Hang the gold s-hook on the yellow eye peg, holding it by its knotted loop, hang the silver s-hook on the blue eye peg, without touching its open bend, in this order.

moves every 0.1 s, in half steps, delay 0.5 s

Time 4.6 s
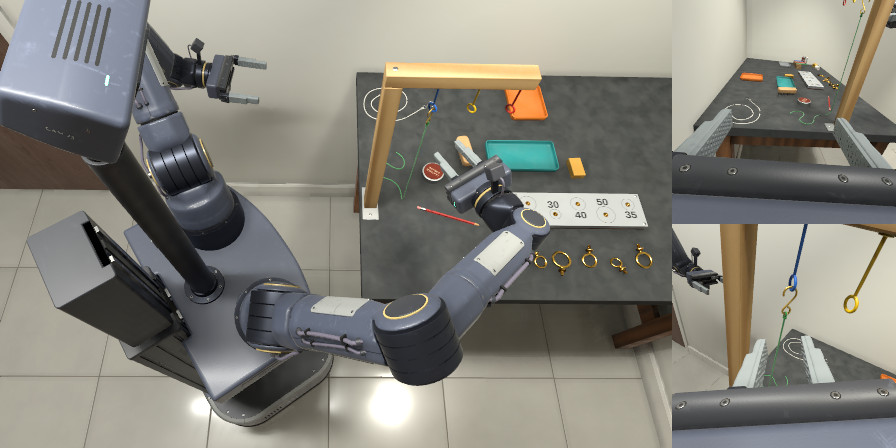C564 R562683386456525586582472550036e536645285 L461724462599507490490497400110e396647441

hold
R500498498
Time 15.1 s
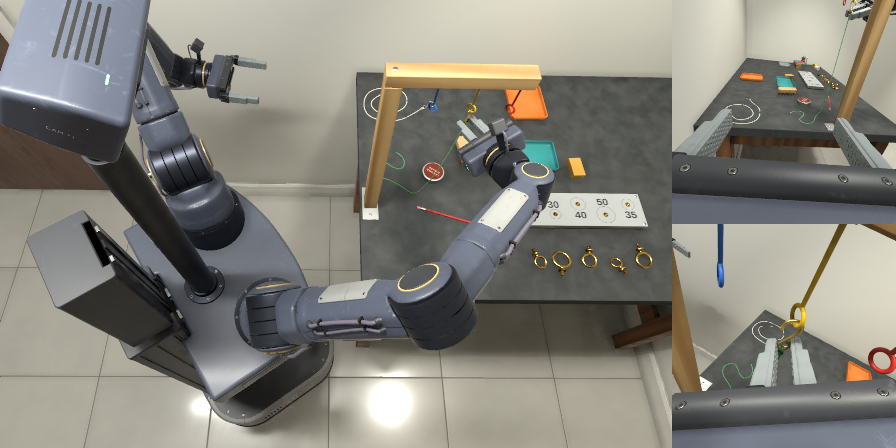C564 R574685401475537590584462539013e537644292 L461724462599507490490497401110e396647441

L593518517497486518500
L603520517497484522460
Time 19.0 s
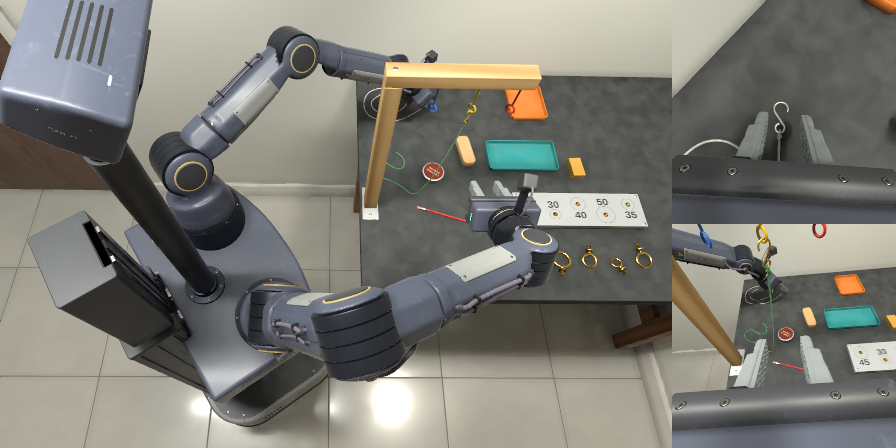C564 R578686363501553585600499499034e511631280 L579766484552579532552500415034e484682441

L498504500
hold
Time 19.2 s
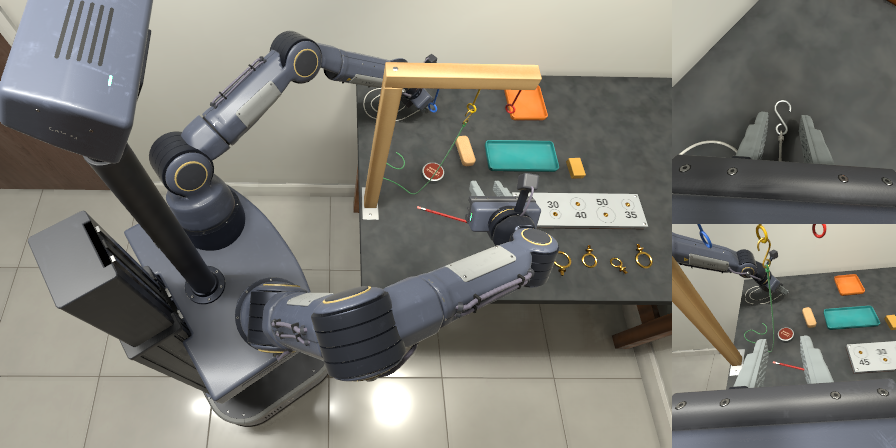C564 R578686363501553585600499499034e511631280 L579769485552579533553500415034e486684441

L498504500500500500466
hold
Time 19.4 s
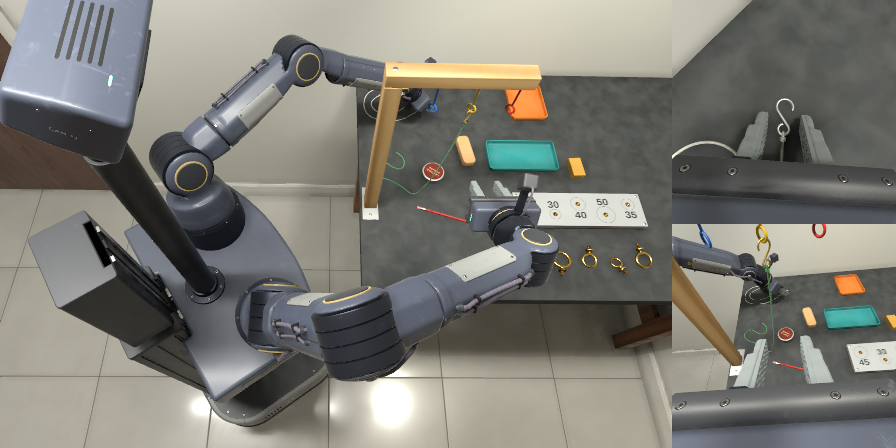C564 R578686363501553585600499499034e511631280 L579772485552579533553500415034e486685441

hold
hold
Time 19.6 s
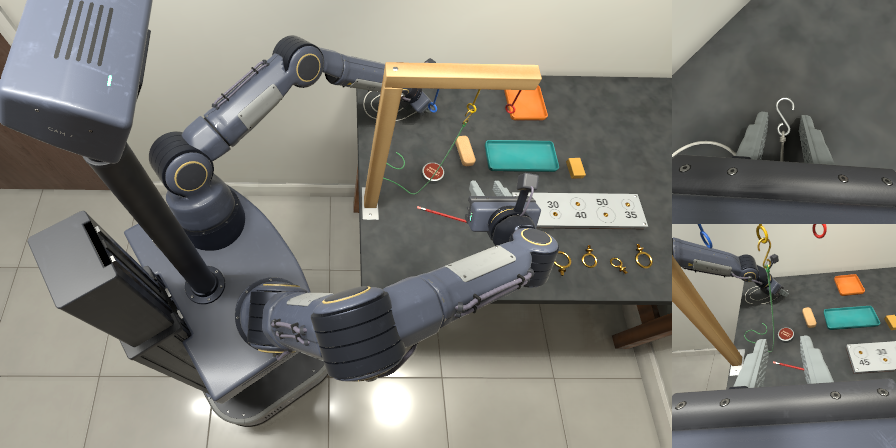C564 R578686363501553585600499499034e511631280 L579772485552579533553500415034e486686441

hold
hold
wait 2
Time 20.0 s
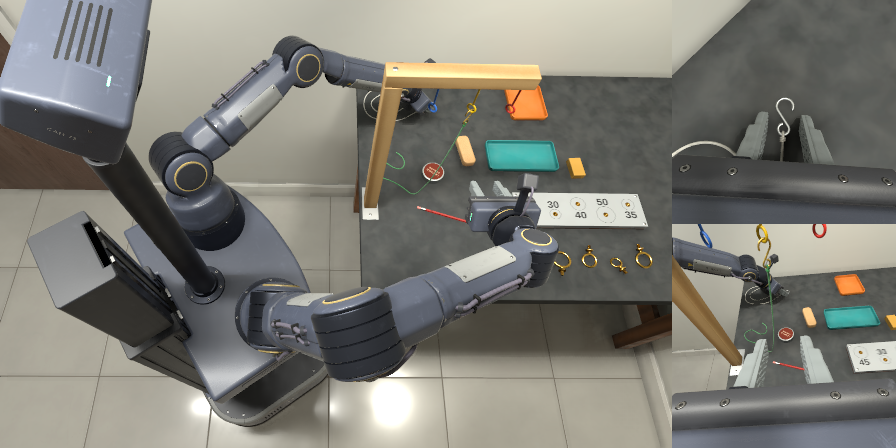C564 R578686363501553585600499499034e511631280 L579772485552579533553500415034e486686441

hold
hold
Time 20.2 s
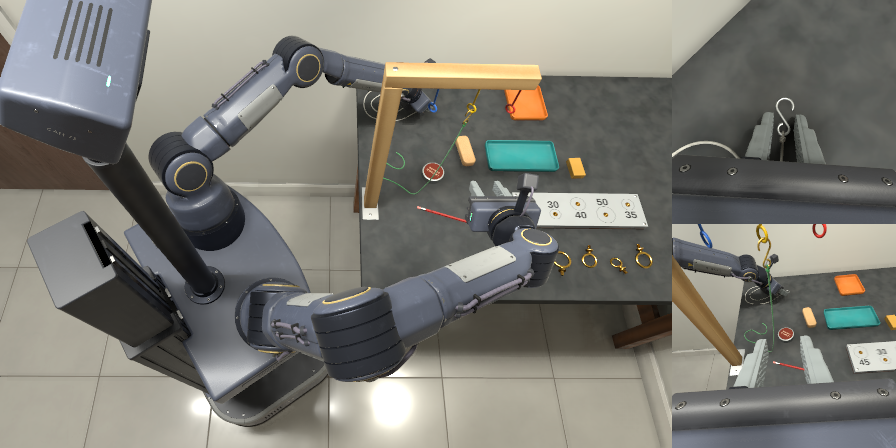C564 R578686363501553585600499499034e511631280 L579772485552579533553500415014e486686441

L496488500498502500500
L496468496496504498500
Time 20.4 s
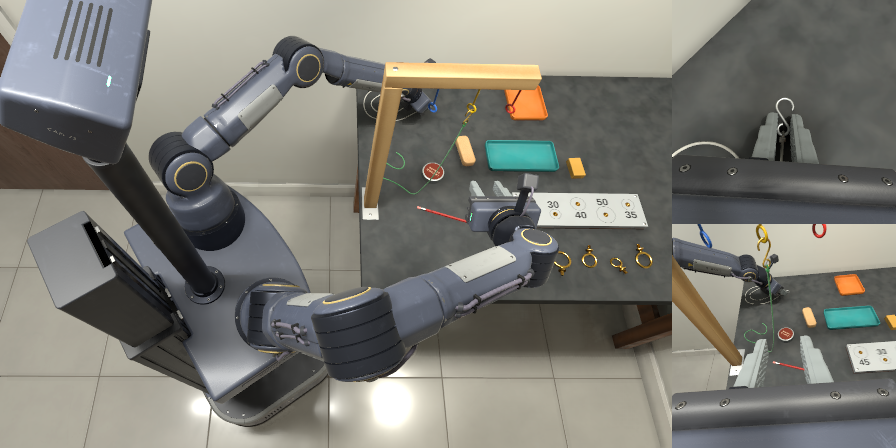C564 R578686363501553585600499499034e511631280 L579772485552579533553500415013e486686441

L493442486490508492500
L484428467485512489500
L475422449479516485500
L469426432473520483500
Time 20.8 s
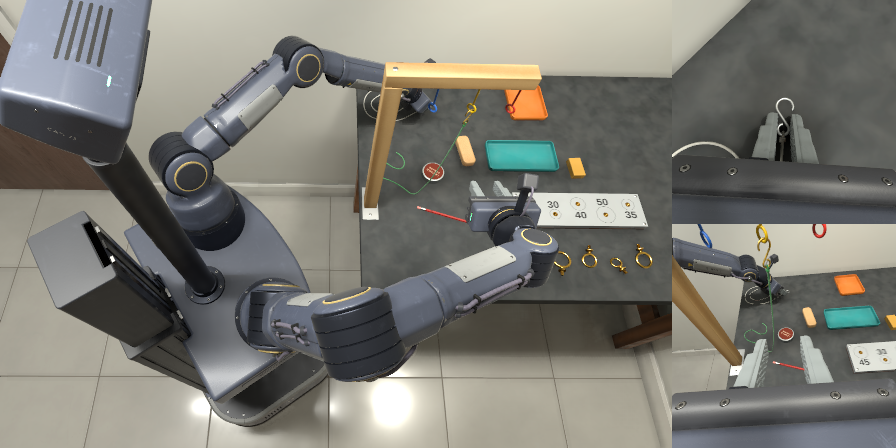C564 R578686363501553585600499499034e511631280 L579771485552579532553500415013e485685441

L468430428473522481500e407488561
L468428426473524481500e405506561
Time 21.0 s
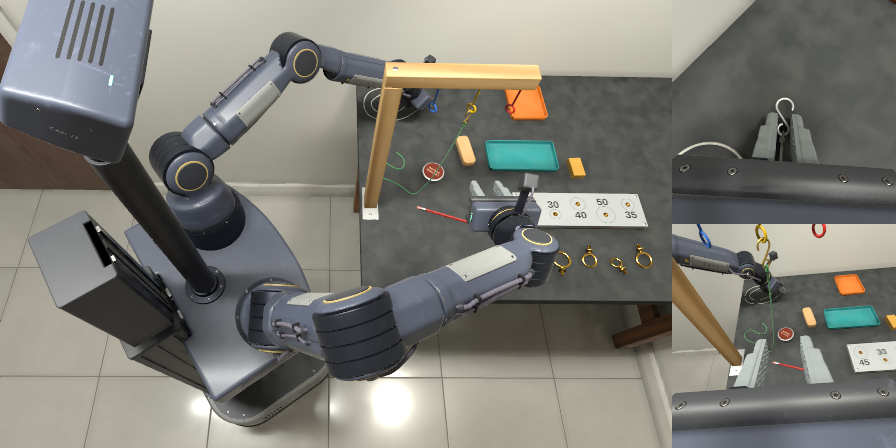C564 R579686363501553585600499499034e511631280 L579766484555579529551496414013e482681443

L468426424473524481500e409520556
L468428426473524481500e417534550
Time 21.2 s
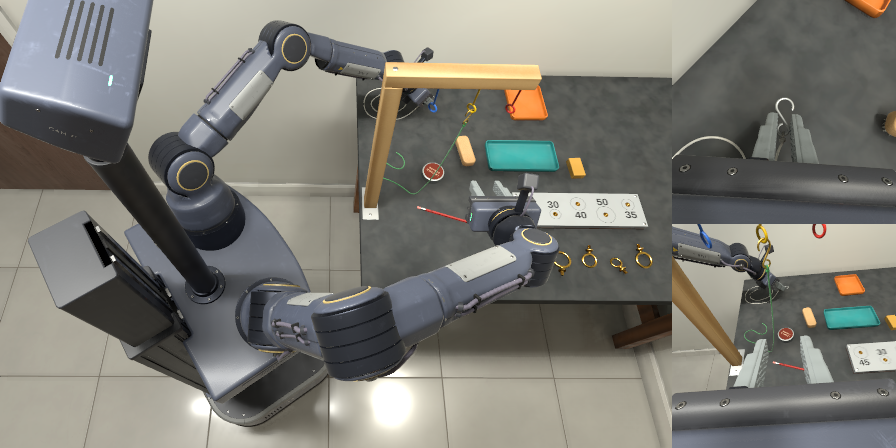C564 R578686363501553585600499500034e511631280 L576758479560577520546487412013e475675447

L468430426471524481500e426544544
L468428426471524481500e434552539
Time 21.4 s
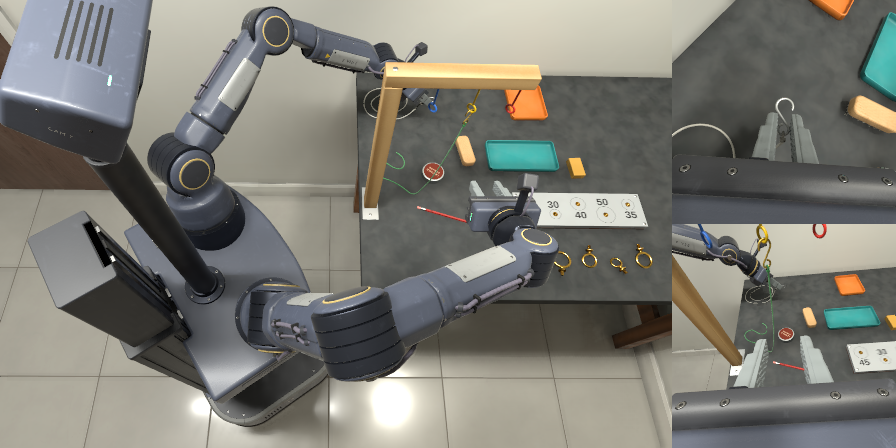C564 R578686363501553585600499500034e511631280 L573751471566574508538476411013e465673453

L470430426473522481500e444560533
L468430426473522481500e450570530
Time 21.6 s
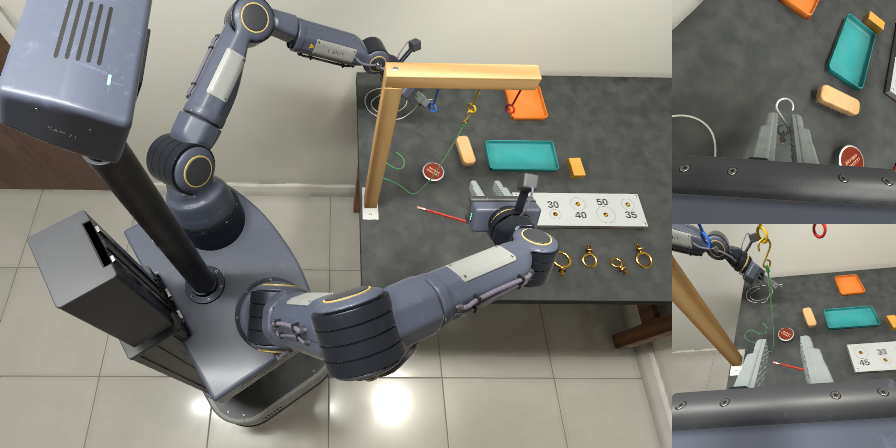C564 R578686363501553585600499500034e511631280 L570743463572570495528465411013e455674459

L468432426473522481500e463574524
L468430428473524481500e471576519
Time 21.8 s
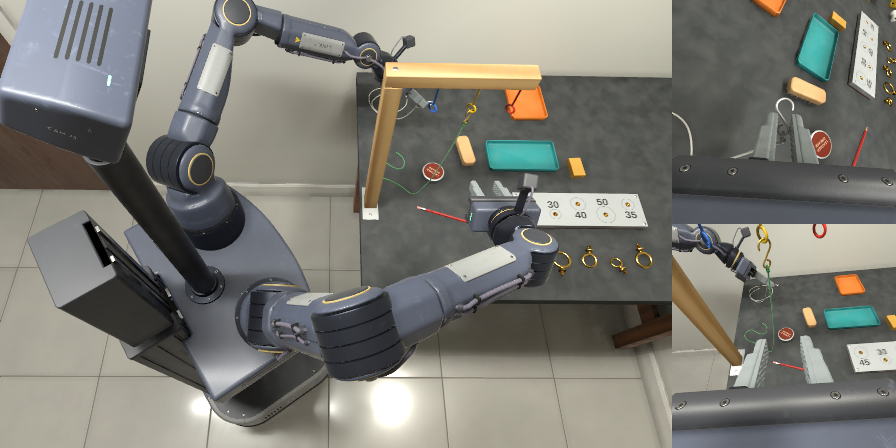C564 R578686363501553585600499500034e511631280 L567736456575564482518455413013e447677463

L468430426473524481500e479574513
L468432428473522483500e492574508
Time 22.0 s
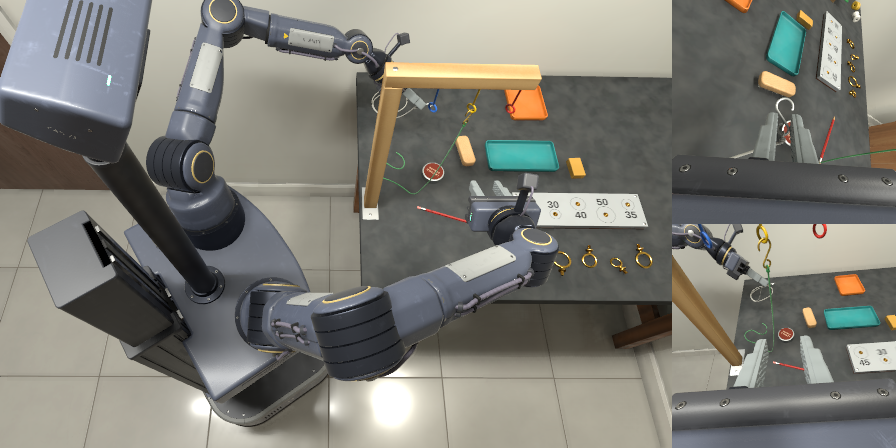C564 R578686363501553585600499500034e511631280 L564728448577556470507446416013e441683466

L468430426473522483500e500572506
L470430426473522481500e512576499
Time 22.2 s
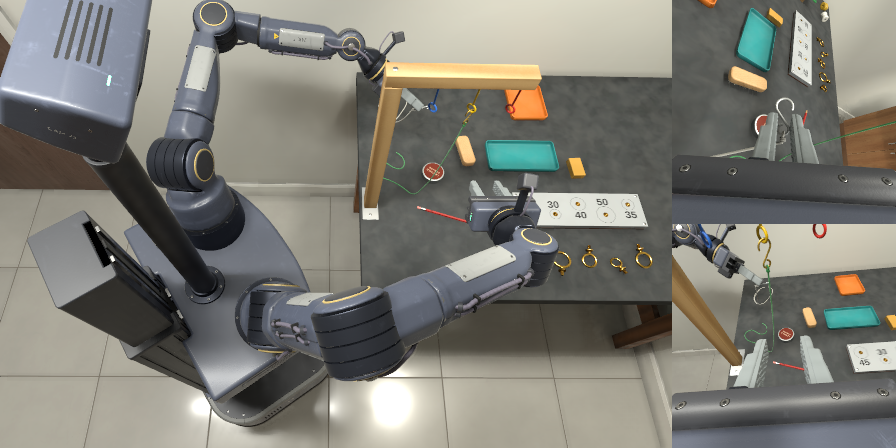C564 R578686363501553585600499500034e511631280 L560721440578547460497438422013e436690469

L472430426473522481500e518574495
L476432429475522483500e526564491
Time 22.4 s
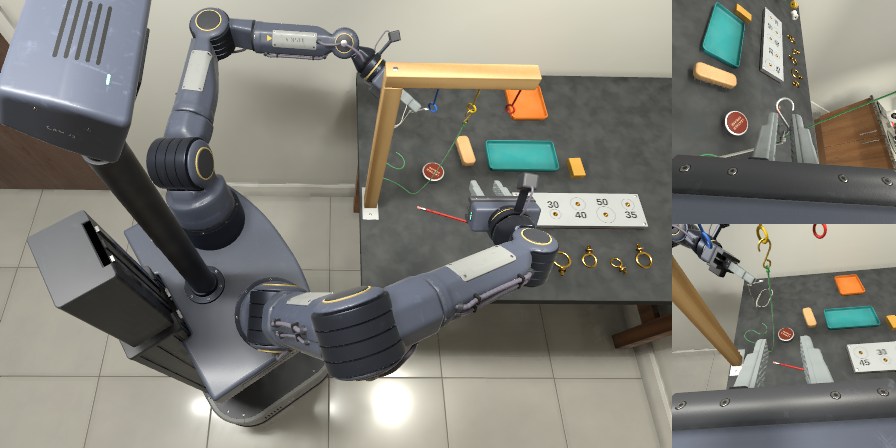C564 R578686363501553585600499499034e511631280 L557714433577537449486431429013e434697470

L489434437481518485500e541548488
L505440450487512489500e551526487
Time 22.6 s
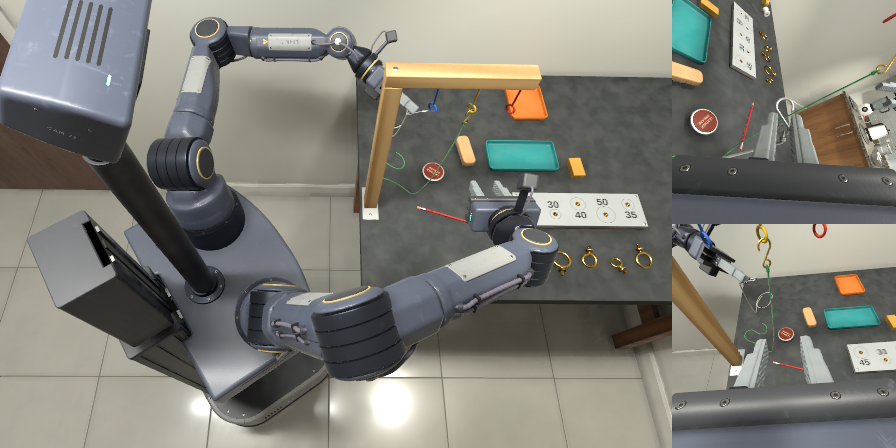C564 R578686363501553585600499499034e511631280 L554707425575527440476426437013e433704471

L512450465490506496500e543504490
L513456475494504498500
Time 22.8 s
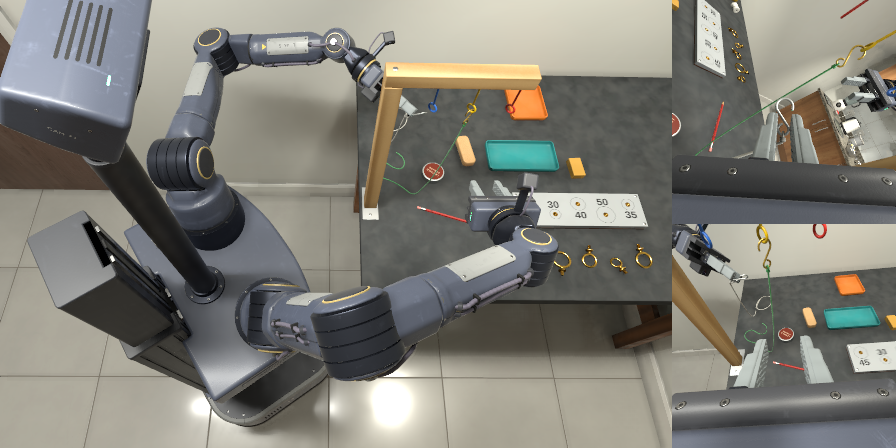C564 R578686363501553585600499499034e511631280 L551700417571516432467422447013e435712470

L511462483
L509468486500500498500
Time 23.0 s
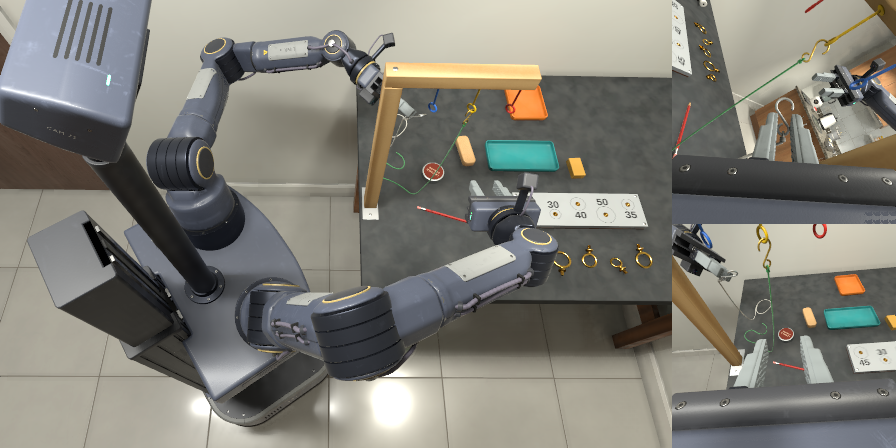C564 R578686363501553585600499499034e511631280 L550693410567506426458421456013e439717469

L504482492
hold
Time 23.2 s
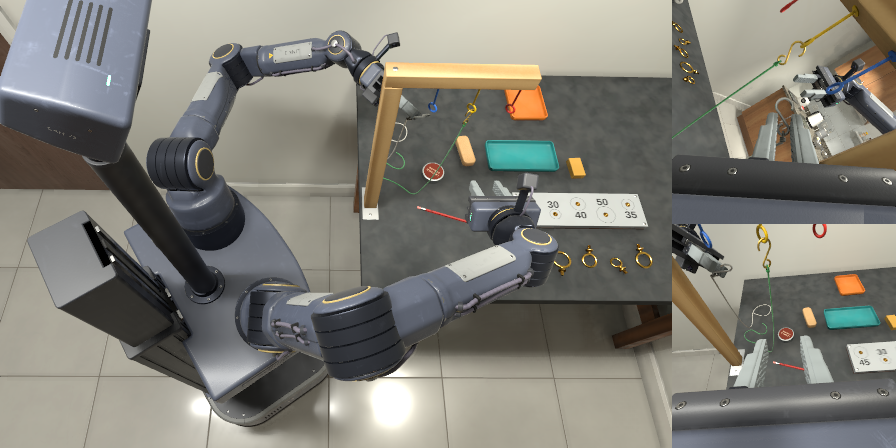C564 R578686363501553585600499499034e511631280 L551687407565502424456420460013e444718468

hold
hold
